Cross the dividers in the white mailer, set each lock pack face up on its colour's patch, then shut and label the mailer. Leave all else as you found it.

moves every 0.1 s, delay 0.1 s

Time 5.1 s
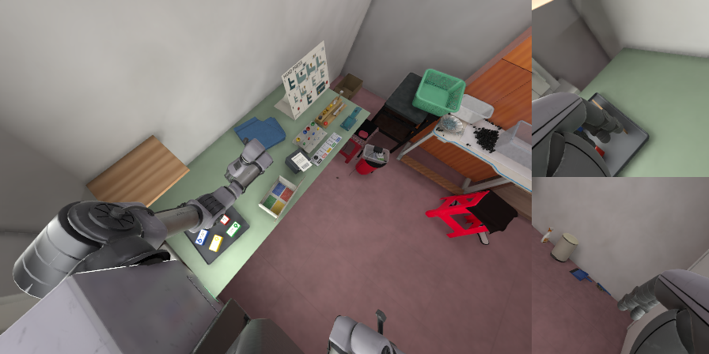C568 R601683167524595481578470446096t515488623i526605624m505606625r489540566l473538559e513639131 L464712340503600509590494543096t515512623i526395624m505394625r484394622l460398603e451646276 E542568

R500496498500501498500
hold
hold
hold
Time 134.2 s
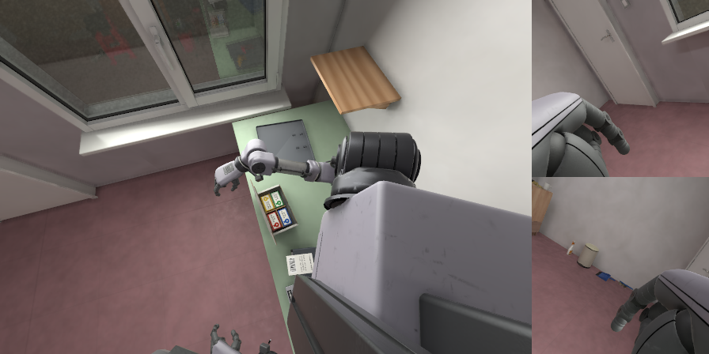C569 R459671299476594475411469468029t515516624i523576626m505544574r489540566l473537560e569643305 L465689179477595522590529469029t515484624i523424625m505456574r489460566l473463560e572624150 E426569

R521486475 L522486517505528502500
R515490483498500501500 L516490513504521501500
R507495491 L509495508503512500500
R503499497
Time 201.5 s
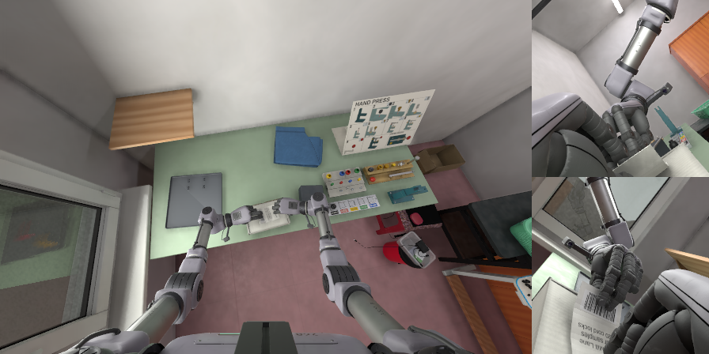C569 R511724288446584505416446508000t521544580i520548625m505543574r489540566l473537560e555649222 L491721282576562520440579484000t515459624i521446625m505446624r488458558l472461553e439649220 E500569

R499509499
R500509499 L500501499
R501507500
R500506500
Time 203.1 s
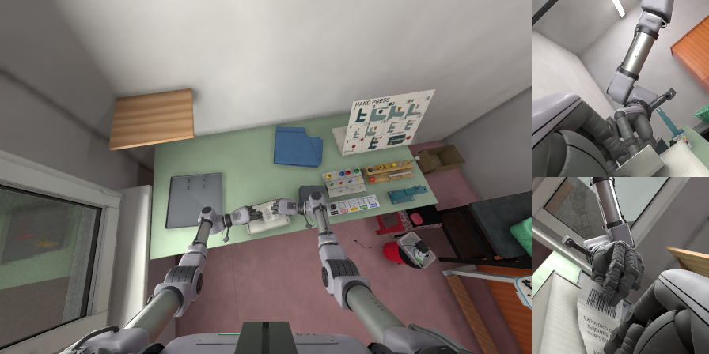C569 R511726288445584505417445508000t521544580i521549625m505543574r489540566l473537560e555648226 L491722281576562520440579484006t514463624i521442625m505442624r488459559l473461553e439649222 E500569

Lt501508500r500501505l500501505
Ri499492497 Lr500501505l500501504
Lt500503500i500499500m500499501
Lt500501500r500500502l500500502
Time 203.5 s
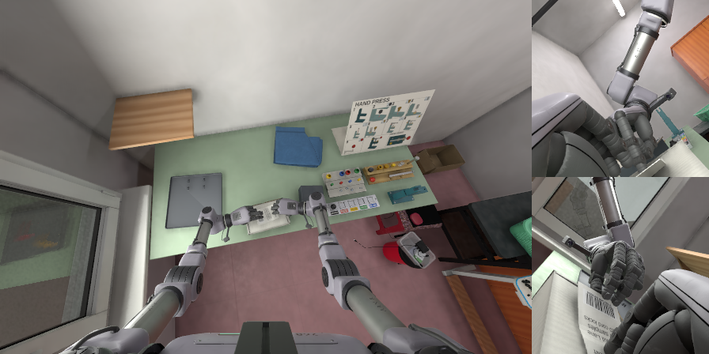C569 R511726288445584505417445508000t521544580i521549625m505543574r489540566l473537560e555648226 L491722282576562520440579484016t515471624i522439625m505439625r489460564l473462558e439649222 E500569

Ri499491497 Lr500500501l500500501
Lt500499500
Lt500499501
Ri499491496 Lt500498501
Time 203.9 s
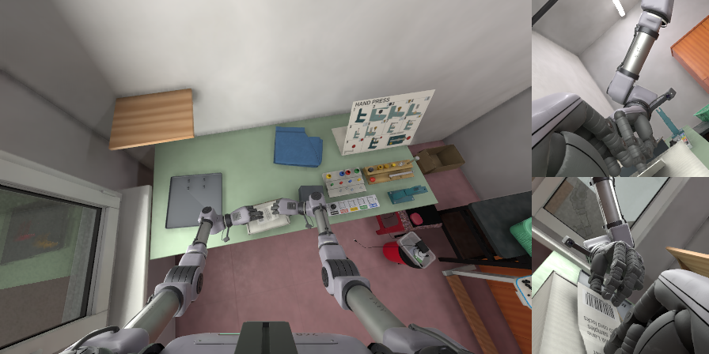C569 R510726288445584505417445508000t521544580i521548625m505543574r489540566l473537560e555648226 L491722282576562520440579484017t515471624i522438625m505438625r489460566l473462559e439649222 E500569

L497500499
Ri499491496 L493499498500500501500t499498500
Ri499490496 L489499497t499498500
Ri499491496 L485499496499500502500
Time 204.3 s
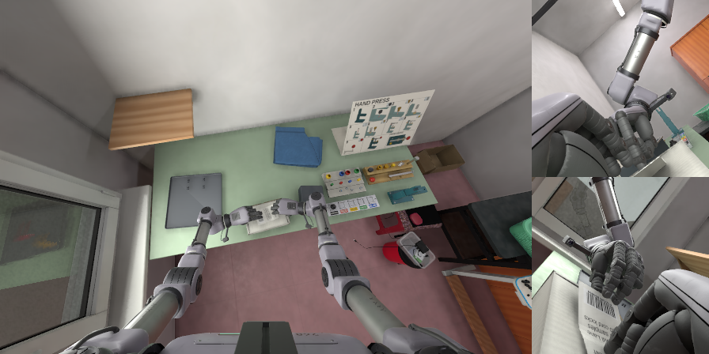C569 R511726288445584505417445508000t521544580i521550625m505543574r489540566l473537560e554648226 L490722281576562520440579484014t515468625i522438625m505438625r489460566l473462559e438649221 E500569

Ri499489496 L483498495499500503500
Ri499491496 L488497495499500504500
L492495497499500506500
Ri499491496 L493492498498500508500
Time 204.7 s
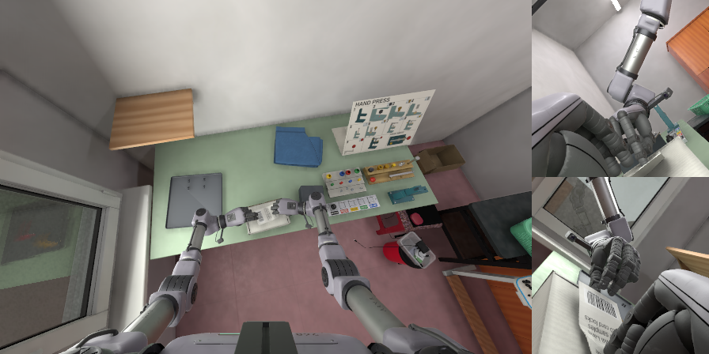C569 R510726288445584505417445508000t521544580i520548625m505543574r489540566l473537560e555648226 L484721280573566519436575483014t515467625i522438625m505439625r489460566l473462559e435650215 E500569

Ri499489496 L495492498498500507500
hold
L500499500
Ri499492496
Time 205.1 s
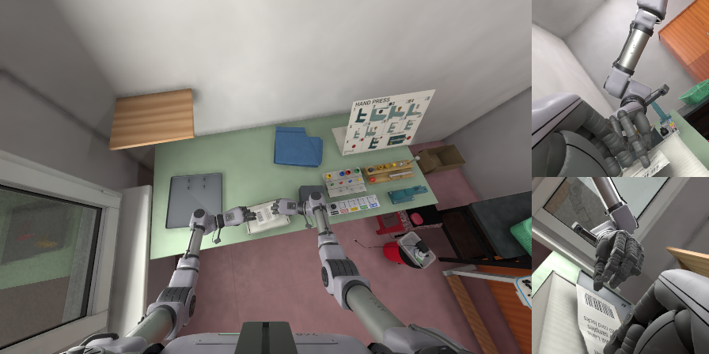C569 R510726288445583505417445508000t521544580i520546624m505543574r489540566l473537560e555648226 L482719279567572518430570482014t515467625i522438625m505439625r489460566l473462559e435651207 E500569

Ri499491496
hold
Ri499491496
L502500499
hold
R503505498
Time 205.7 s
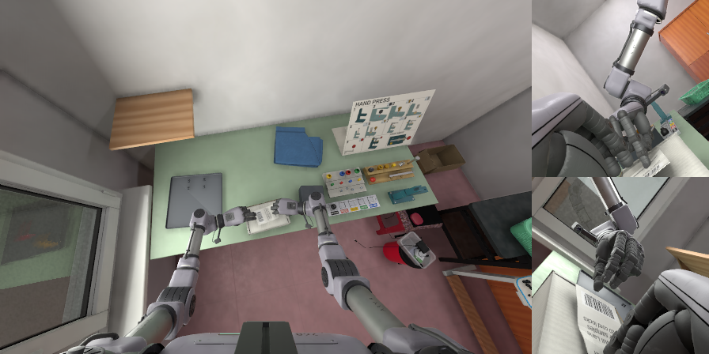C569 R510726288445583505417445508000t521544580i520546624m505543574r489540566l473537560e555648226 L482719279567572518431570482014t515467625i522438625m505439625r489460566l473462559e435651208 E500569

hold
hold
hold
R503506498 L510498501498500507500
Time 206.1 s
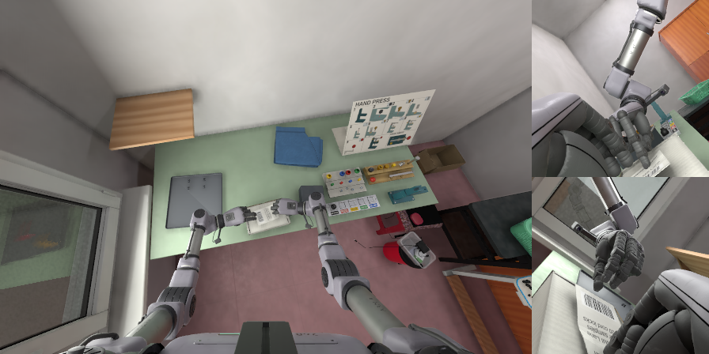C569 R510726288445583505417445508000t521544580i520546624m505543574r489540566l473537560e555648226 L483719279567572518431570482014t515467625i522438625m505439625r489460566l473462559e435651207 E500569

L520495504496500513500
L529495507496499513500
Ri499492497 L532498509498499510500
L533504508499500506500
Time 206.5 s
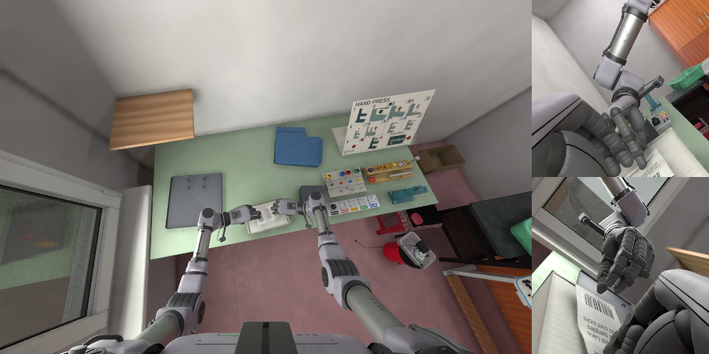C569 R510726288445583505417445508000t521544580i520546624m505543574r489540566l473537560e555648226 L489718281557581515422559479014t515467625i522438625m505439625r489460566l473462559e444651203 E500569

Ri499493497 L529509507
Ri499492497 L519513505
L510514503
L501510500
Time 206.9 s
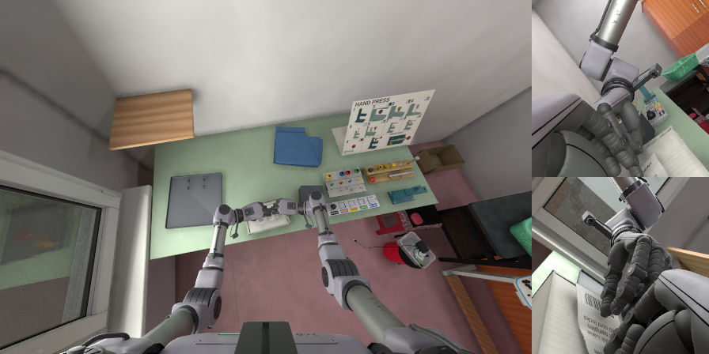C569 R511726288445584505417445508000t521544580i521548625m505543574r489540566l473537560e555648226 L501721284553584514419554479013t515467625i522438625m505439625r489460566l473462559e454650208 E500569

L495506499
Ri499492497m500501501 L489504497t500504500m500498501
L484502495
L482502493t499508501
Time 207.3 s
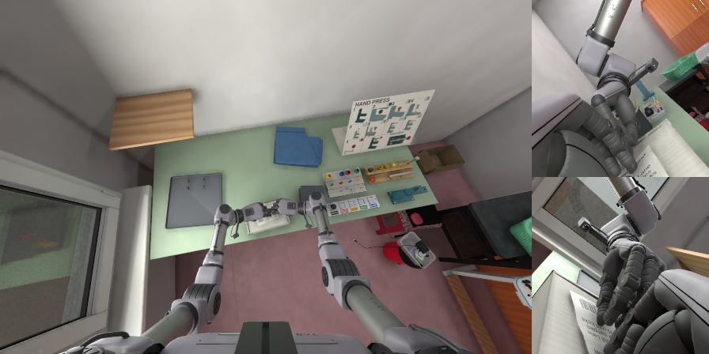C569 R510726288445583505417445508000t521544580i520548625m505543574r489540566l473537560e555648226 L499724284553584514419555479008t515462623i522438625m505439625r489460566l473462559e452650209 E500569

R501506498 L482501493t499510502
L482501494t499511502
L484501494t499511502
Ri499492496 L490498496t499511502
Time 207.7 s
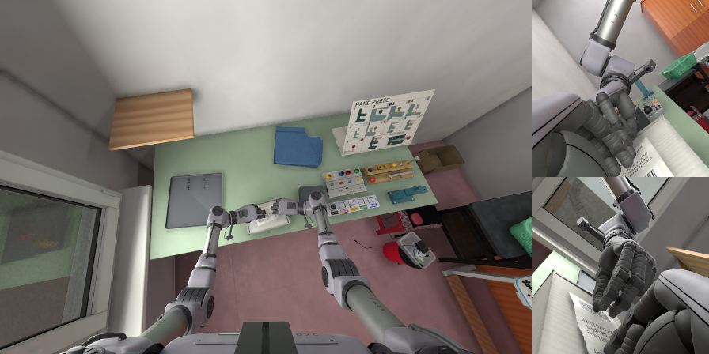C569 R510726288445583505417445508000t521544580i520548625m505544575r489540566l473537560e555648226 L492723282553584514419554479012t515465623i522438625m505438626r489460566l473462559e446651207 E500569

R501505498 L495494497
R501501498i499491496 L498490498t500507502
R500497498 L499488499t500501501
R495495497i499489495 L500491499t500495499
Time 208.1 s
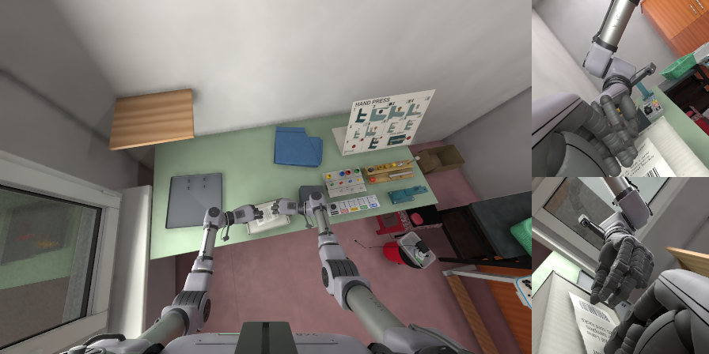C569 R510726288446584505417445508000t521544580i520545624m505544575r489540566l473537560e555648224 L489720281552584514419554479021t515475625i522438625m505438626r489460566l473462559e446651204 E500569

R490495496 Lt500493499
R486498497i500502501
R488503497i500506503
R493506498
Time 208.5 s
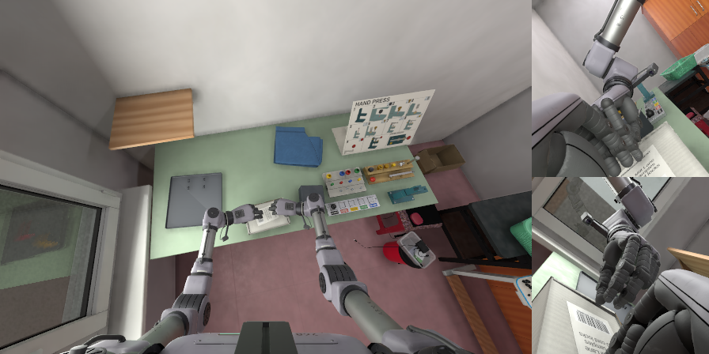C569 R506725287446584505416446508000t521544580i520540621m505544575r489540566l473537560e551649222 L490719281552584514419554479015t515468624i522438625m505438626r489460566l473462559e446651203 E500569

R498507499i500505502
R500505500i500502501
hold
R499501499i500501501
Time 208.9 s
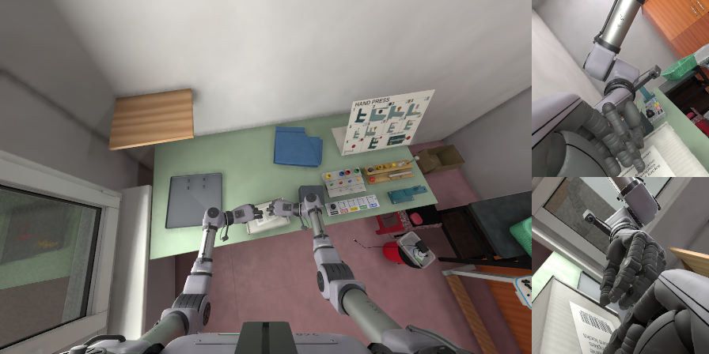C569 R505726286446584505417446508000t521544580i520545624m505544575r489540566l473537560e551649223 L490719281553584514419554479014t515468624i522438625m505438626r489460566l473462559e446651203 E500569

R499497499i500504501
R498491500
R499488500
R500491500i500502501
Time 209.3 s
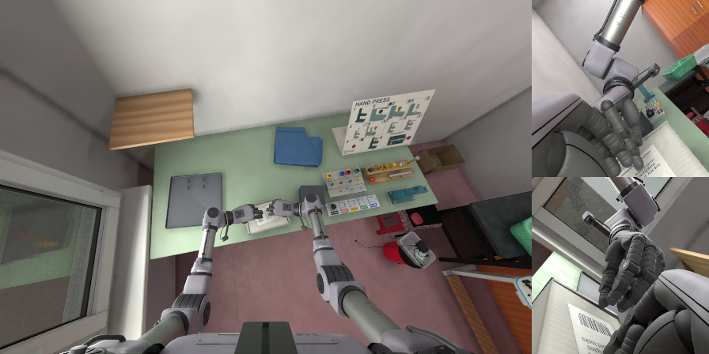C569 R505724286446584505416446508000t521544580i520546624m505544575r489540566l473537560e551649221 L490719281553584514419554479014t515468624i522438625m505438626r489460566l473462559e446651203 E500569

hold
hold
hold
hold
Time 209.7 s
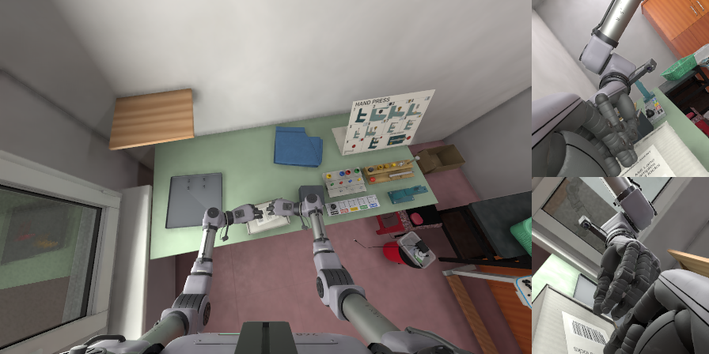C569 R505722286446584505416446508000t521544580i520548625m505544575r489540566l473537560e550649219 L490719281553584514419554479014t515468624i522438625m505438626r489460566l473462559e446651203 E500569

hold
R501500500i500499500
hold
R501500500
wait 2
R503490500 L497490500t500502500i500498500m500498500
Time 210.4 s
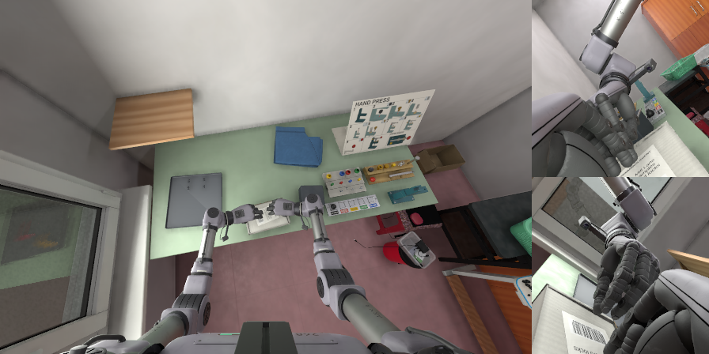C569 R505722286446584505416446508000t521544580i520547624m505544575r489540566l473537560e551649219 L490719281553584514419554479014t515468624i522438625m505438626r489460566l473462559e446651203 E500569

R508479500500500498500 L492479500499500501500t500505500i500495500m500495500
R520474500500500495500 L480474500499500505500t500509500i501492500m500492499
R531474500499500493500 L468474500498500507500t500511500i501490500m500490500
R537474500499500492500 L463475501498500508500i501492500m500492500
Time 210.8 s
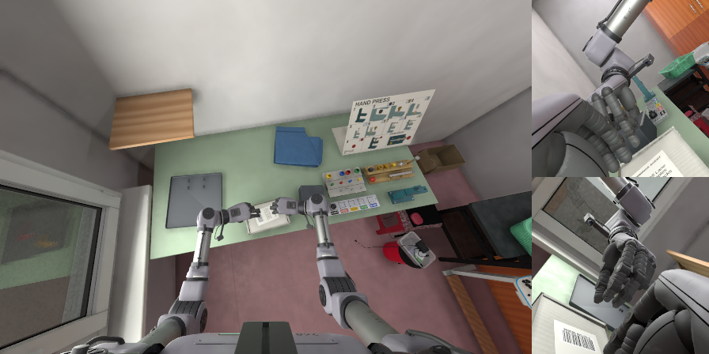C569 R513712286452587505413451508000t521544580i520547624m505544575r489540566l473537560e554651212 L482709281548587513416549478031t515476625i522431625m505431625r489460566l473462559e441651198 E500569

R536475501499500492500 L463476500498500508500
R530481500499500493500 L470480500498500507500
R523485500500500495500 L478485500498500505500
R512492500 L488492500
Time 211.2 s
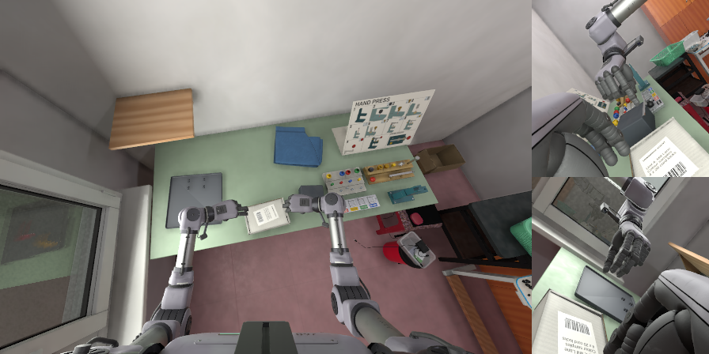C569 R526704286460592504409460509000t521544580i520547624m505544575r489540566l473537560e560651208 L469701281539591511412541477039t515480624i523426625m505426625r489460566l473462559e433650195 E500569

L496498500
hold
hold
hold
hold
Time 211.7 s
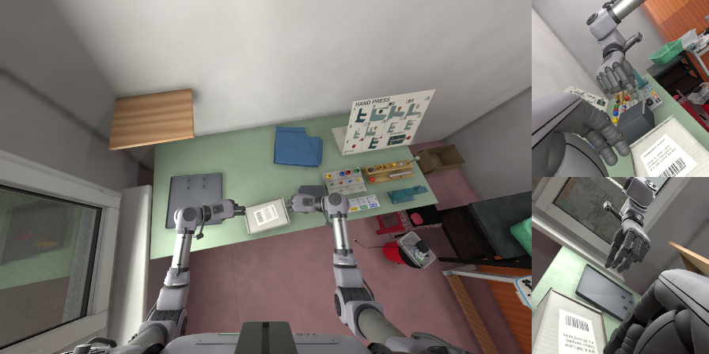C569 R528703286461592504408461509000t521544580i520547624m505544575r489540566l473537560e563651208 L467700281538592510411539477040t515480624i523426625m505426625r489460566l473462559e431650195 E500569

hold
L499500501
hold
hold
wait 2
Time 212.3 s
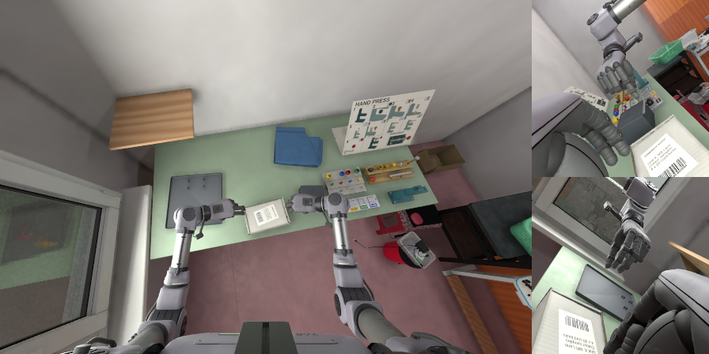C569 R528703286461592504408461509000t521544580i520547624m505544575r489540566l473537560e563651208 L467700281538592510411540477040t515480624i523426625m505426625r489460566l473462559e430650195 E500569

hold
hold
hold
hold
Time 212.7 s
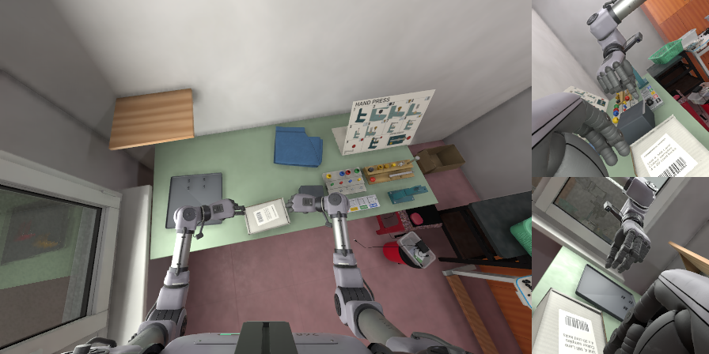C569 R528703286461592504408461509000t521544580i520547624m505544575r489540566l473537560e563651208 L467700281538592510411540477040t515480624i523426625m505426625r489460566l473462559e430650195 E500569

hold
hold
hold
hold
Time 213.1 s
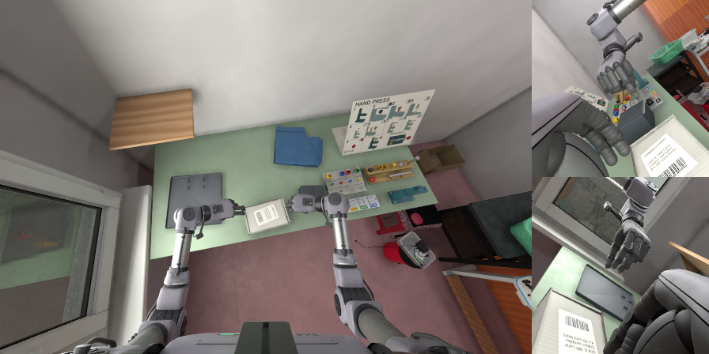C569 R528703286461592504408461509000t521544580i520547624m505544575r489540566l473537560e563651208 L467700281538592510411540477040t515480624i523426625m505426625r489460566l473462559e430650195 E500569

done
